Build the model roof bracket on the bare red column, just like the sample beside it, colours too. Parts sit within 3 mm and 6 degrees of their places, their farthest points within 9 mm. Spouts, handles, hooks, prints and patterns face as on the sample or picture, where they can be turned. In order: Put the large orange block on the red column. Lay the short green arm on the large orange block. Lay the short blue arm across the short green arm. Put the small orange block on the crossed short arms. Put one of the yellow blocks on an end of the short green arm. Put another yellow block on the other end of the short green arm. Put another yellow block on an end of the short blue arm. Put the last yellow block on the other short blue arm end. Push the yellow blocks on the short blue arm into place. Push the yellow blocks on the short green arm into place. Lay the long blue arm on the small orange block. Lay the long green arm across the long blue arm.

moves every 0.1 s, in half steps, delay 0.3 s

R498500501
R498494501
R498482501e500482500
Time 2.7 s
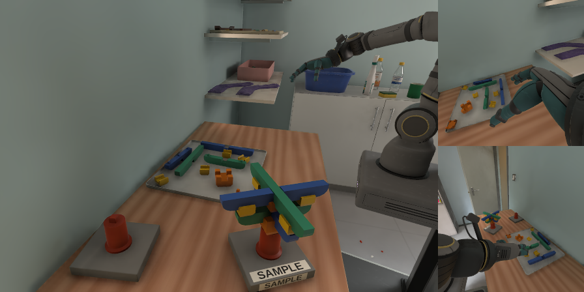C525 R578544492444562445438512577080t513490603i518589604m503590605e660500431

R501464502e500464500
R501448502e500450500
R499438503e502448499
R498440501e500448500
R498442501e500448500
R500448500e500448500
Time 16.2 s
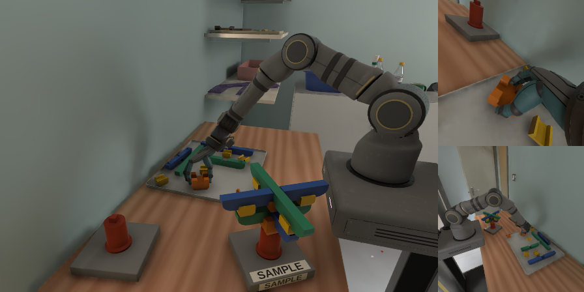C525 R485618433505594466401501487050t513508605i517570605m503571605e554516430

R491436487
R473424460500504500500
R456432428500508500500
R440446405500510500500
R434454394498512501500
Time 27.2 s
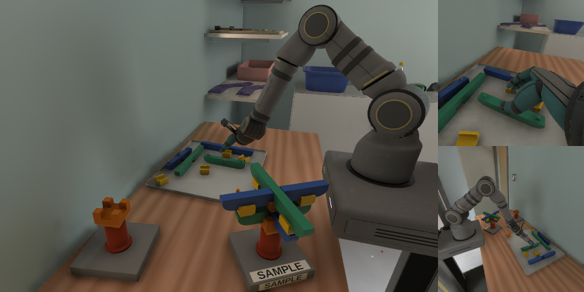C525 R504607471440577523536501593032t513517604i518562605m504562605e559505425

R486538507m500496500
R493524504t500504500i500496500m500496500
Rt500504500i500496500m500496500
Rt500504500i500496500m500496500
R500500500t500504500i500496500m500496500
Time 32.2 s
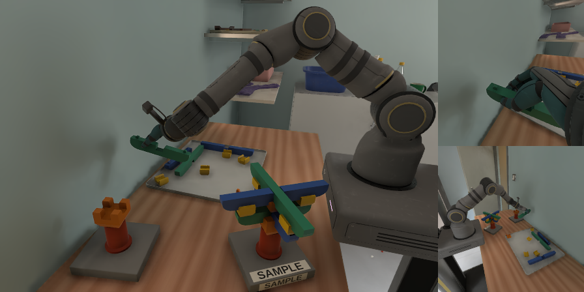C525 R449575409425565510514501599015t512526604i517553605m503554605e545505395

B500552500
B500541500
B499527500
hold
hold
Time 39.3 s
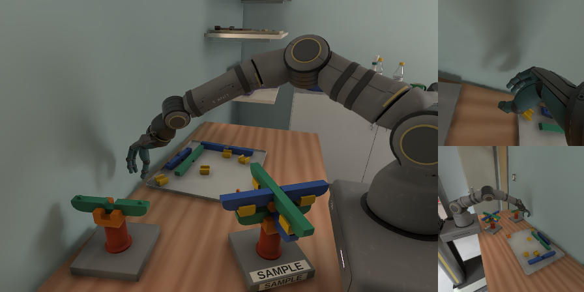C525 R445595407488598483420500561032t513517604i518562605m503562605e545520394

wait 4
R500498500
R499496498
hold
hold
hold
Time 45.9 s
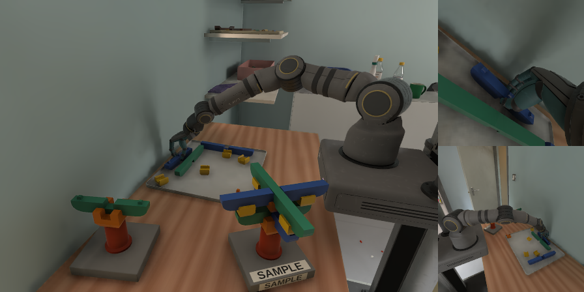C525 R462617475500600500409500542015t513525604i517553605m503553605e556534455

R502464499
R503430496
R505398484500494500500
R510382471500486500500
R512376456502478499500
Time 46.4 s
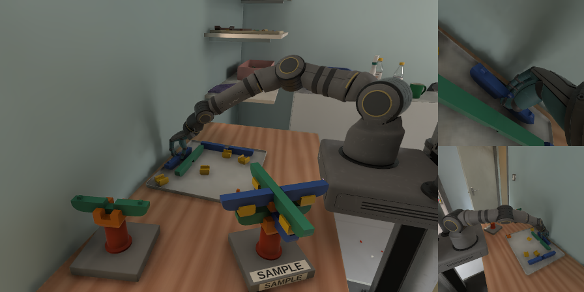C525 R462614475500600500409500542015t513525604i518552606m503553605e557531456

R515376450500474500500
R515380446500472500500
R516386447500474500500
R514404455499478498500
R512426465499482498500
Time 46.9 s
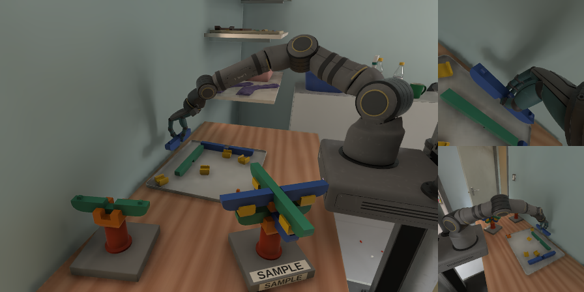C525 R464589468499600501405499530015t513525604i518552606m503553605e565515457

R505458479
R503480492500494500500
hold
R500498500
hold
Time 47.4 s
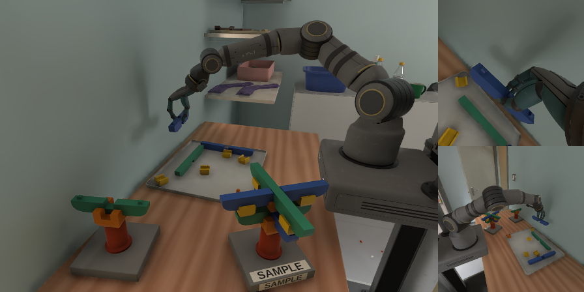C525 R466572460500600501401500517015t513525604i518552606m503553605e570510457

hold
hold
B500502500
B500509500
B500520500
B500530500
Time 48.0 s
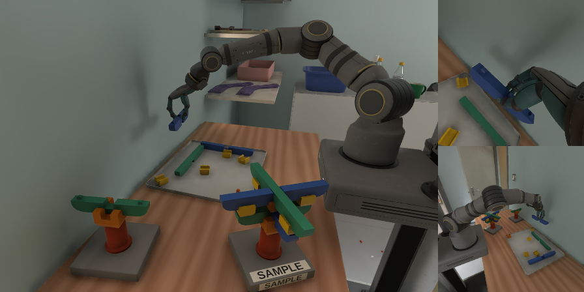C525 R466571459500600501401500516015t513525604i518552606m503553605e570510457

B500540500
B500548500
B500556500
B500561500
B499566499
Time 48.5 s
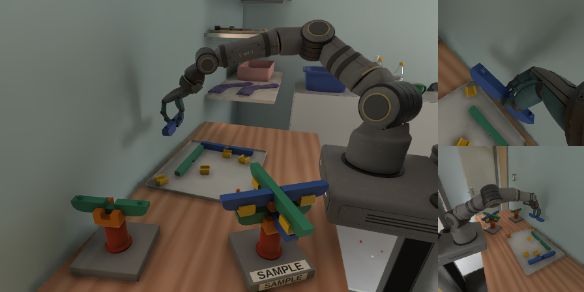C525 R462571444500600501401499516015t513525604i518552606m503553605e565510441

B499569499
B500571500
B500571500
Rt502516495 B500569500
B500565500
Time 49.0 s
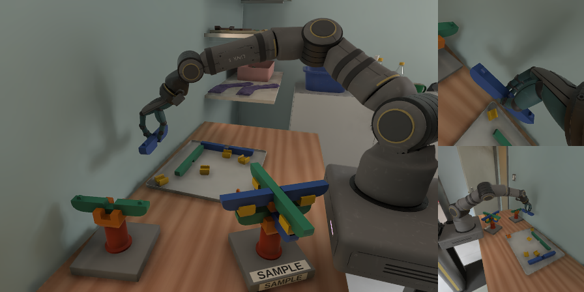C525 R453571410500600501401499516015t513525604i518552606m503553605e556510408

B500560500
B500554500
B500547500
B500538500
B499528499
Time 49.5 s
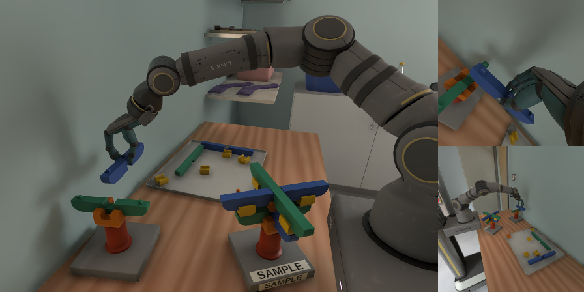C525 R443571378500600501401500516015t513525604i518552606m503553605e547510376

B499518500
hold
hold
hold
hold
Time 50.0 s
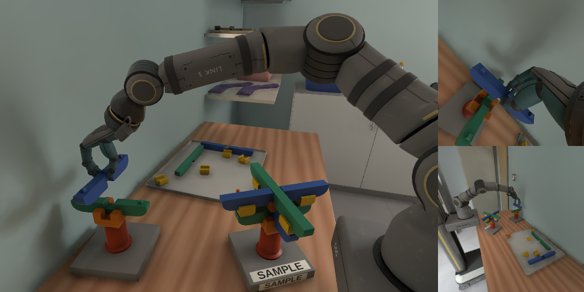C525 R440571365500600501401499516015t513525604i518552606m503553605e544510364

hold
hold
hold
R504510494500496500500
R507518488500492500500
R508526485500490500500
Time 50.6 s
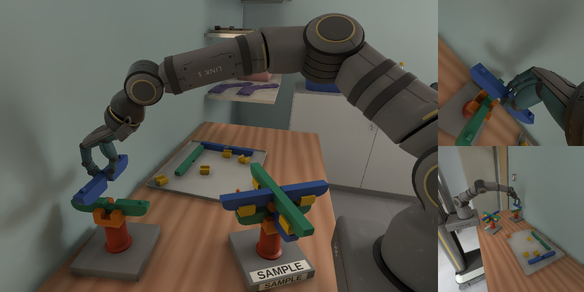C525 R440571366500600501401500516015t513525604i518552606m503553605e544510364

R507524488500492500500
R504516494
hold
hold
hold
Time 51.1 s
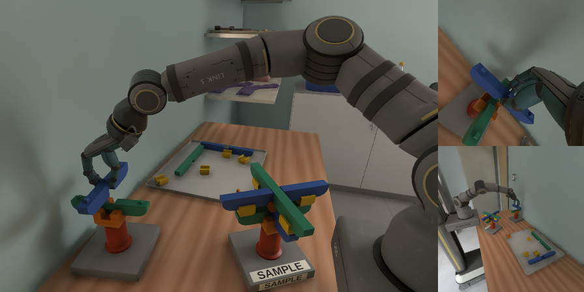C525 R441576363500600501401500511015t513525604i518552606m503553605e544511365

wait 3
R501514502500502504500
R502528504499502507500
R504534503
R502528504
R501524502
R500522500
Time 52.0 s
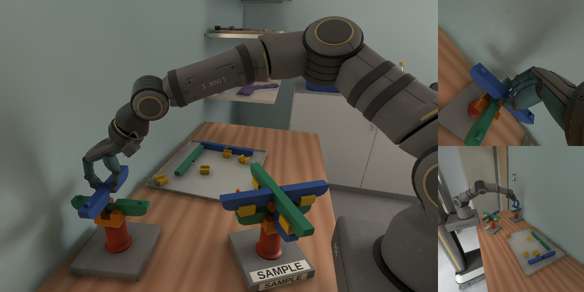C525 R441579364497600501401497512015t513525604i518552606m503553605e544511365

R500524500
R500522500t503515496i499489496
R502516499
hold
R500510500500500500500
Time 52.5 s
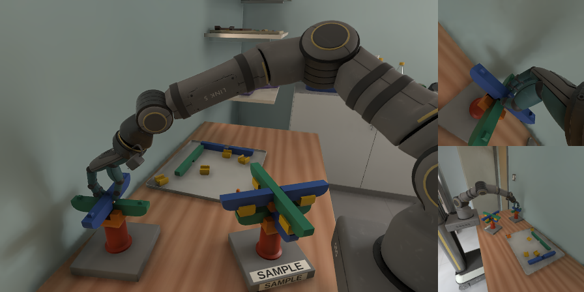C525 R441584364496600501401496512015t513525604i518552606m503553605e544513366

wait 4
R500506500t501508498i499494498m500497499
R500500500t501500500i500499500m500499500
Rt500499500i500501500m500501500
Rt500498500i500501500m500501500
R500500500503500501500t500498500i500502500m500502500
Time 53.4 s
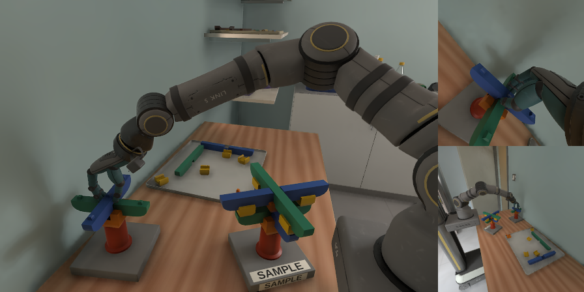C525 R442585364496600500401496512015t513525604i518553606m503553606e544513366

Rt500497500i500502500m500503500
Rt500490500i500509499m500509499
R500498500t500485500i500510499m500510499
R499488503499500498500t500485500
R500476504497500495500t499488500i500504500
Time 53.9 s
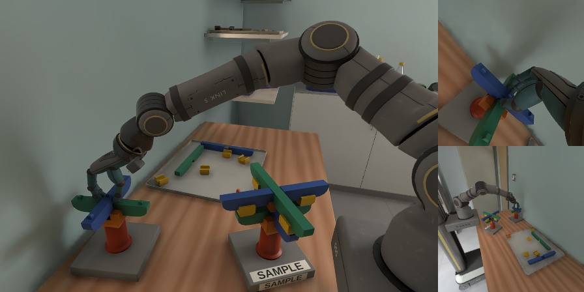C525 R442584364496600502401496512021t513523604i518556606m503557606e544512365

R498468505496500493500t499498500
R498470505497504495500t500504500
R500478504498516496500
R499488503499534498500t500504500
R500496500499558498500
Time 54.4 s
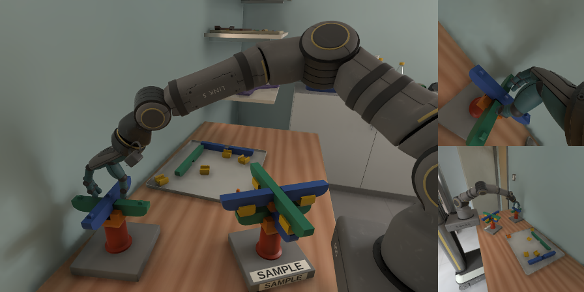C525 R441581364499600500401499512045t513508604i518566605m503566605e544512366

R500500500500578500500
R500498500502596499500
R500498500502606499500
R498498501503612501500
R498498501503614501500
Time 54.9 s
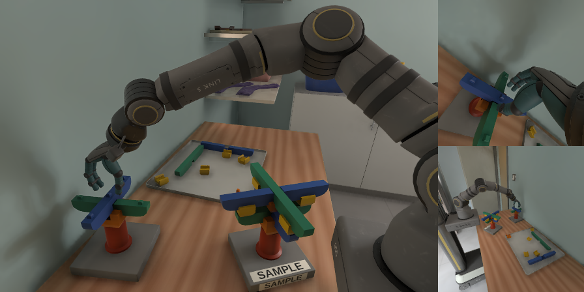C525 R442579365501600499412501547040t513512604i518566605m503566605e539505355

R500500500501610502500
R502500499500604500500
R504502498500586500500
R502500499501566497500
R502500499501538497500
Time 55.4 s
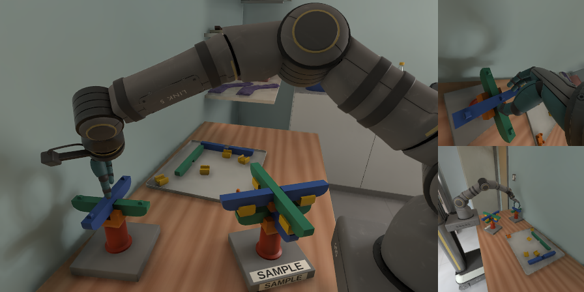C525 R441579365500600499475500597040t513513604i518566605m503566605e525512343

hold
R503500501500504500500
hold
R501500502
hold
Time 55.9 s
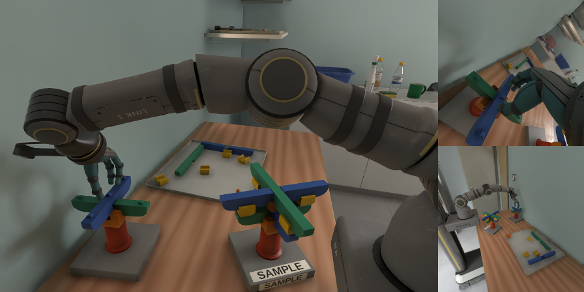C525 R441579365501600500513500599040t513513604i518566605m503566605e519521337

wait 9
R501512502
R501522502
R501528502
R501524502
R503520501
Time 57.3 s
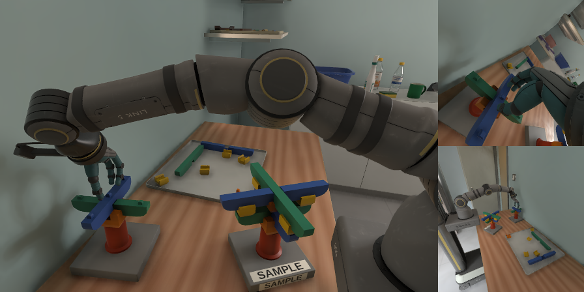C525 R442580365500600500513500599040t513513604i518566605m503566605e518522337

R503520501
R501520502
R501520502500498500500
R500518500500498500500
R500518500t500501501
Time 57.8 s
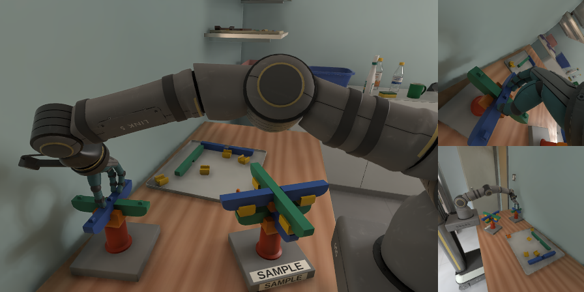C525 R442585365500600500513500599040t513513604i518566605m503566605e518523338

Rt500502501i499500501m500501501
hold
hold
Ri500501500
hold
Rt500502500m501501501
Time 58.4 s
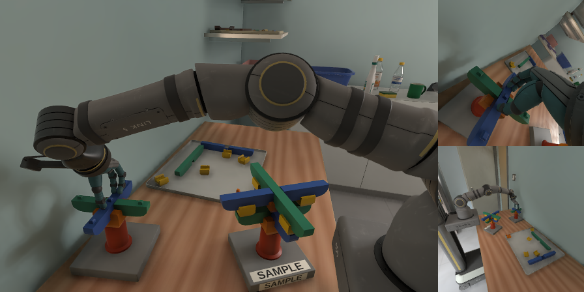C525 R442585365499600500512500599040t513512605i518565605m503565605e518523338

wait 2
R500510500
R501496502
R506472504500496500500
R517446507501490502500t499500500i500503500m500504501
R541446515501478506500t500494500i500506500m500507500
R565466524500468509500t500493500m499505499
R582490531499460512500
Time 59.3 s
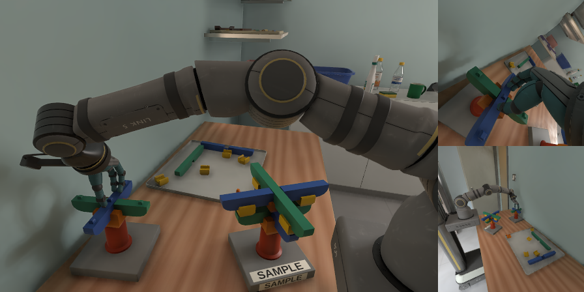C525 R443581365499600500510500600040t513514605i518566605m504567606e520519339

R587500531499458512500
R588510530496458511500
R588516528496458511500
R586522529496456511500
R586526529496456511500
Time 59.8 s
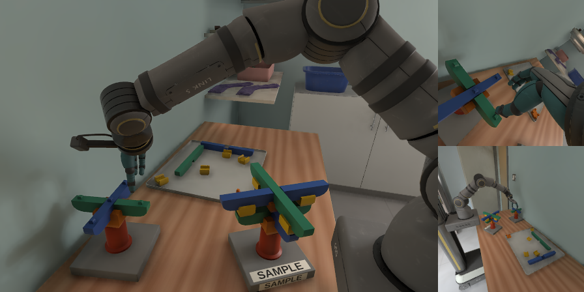C525 R458577371491600499482499598052t513507605i518572605m503572605e541497347

R584530530494458510500
R584532530494458510500
R582532531494458510500
R579532528493460508500
R567528523492466506500
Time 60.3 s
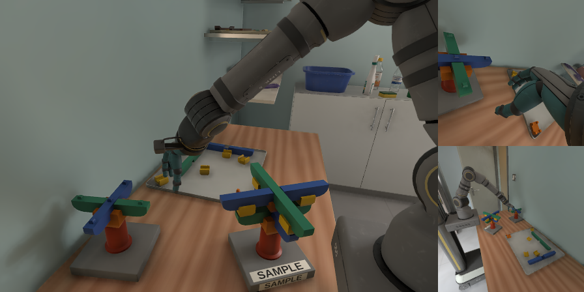C525 R477582378484598492452499587052t513507605i518572605m503572605e557486346

R551522517493474504500
R529512510496484502500
R513504505498492501500
hold
R498500501
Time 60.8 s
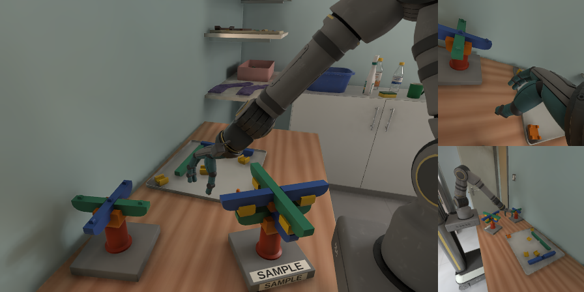C525 R490588382482597483432500574052t513507605i518572605m503572605e568486351

hold
B500499500
B500491500
B499476500
B498461500
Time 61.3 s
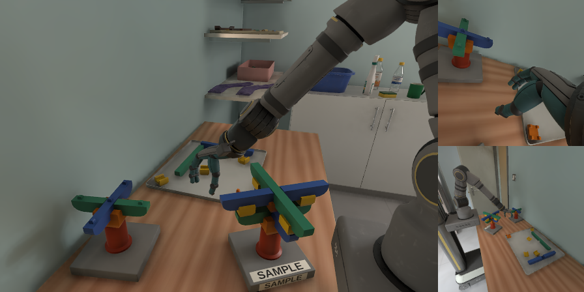C525 R490588382482597483432500573052t513507605i518572605m503572605e569487352

B497450500
B497446500
B498448500
B498457500
B499471500
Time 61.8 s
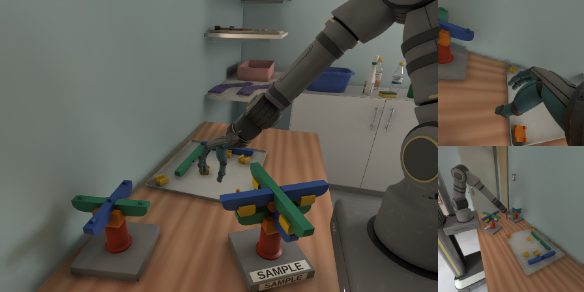C525 R497588401482597483432500573052t513507605i518572605m503572605e575487371

hold
hold
hold
hold
hold
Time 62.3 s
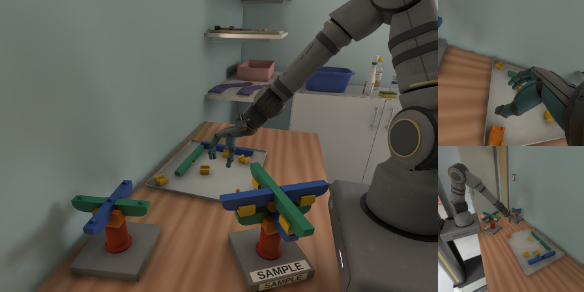C525 R501588413482597483432500573052t513507605i518572605m503572605e579487383

hold
hold
R517516507498490501500
R534532514495480503500
R554546524494472505500
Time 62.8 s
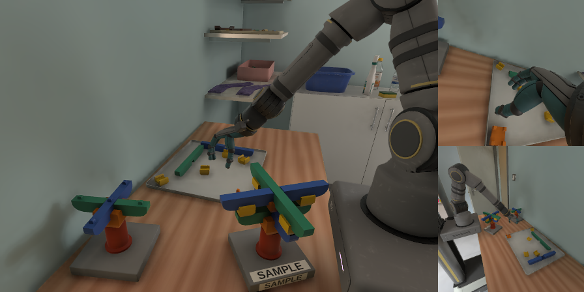C525 R501588413482597483432500573052t513507605i518572605m503572605e579487383

R562552527493466508500
R567556527493464508500
R564556526492466506500
R553546521493472504500
R539536516495478503500
